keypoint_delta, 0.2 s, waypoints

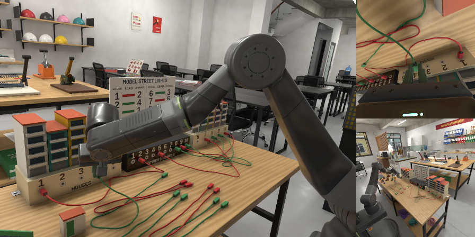R -211 369 672, -20 86 47, -92 1 -40, 12. Base. Camera 466, 2 26 97, 100 -8 0

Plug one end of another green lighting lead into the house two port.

R462513482459501482485501483 B500500500
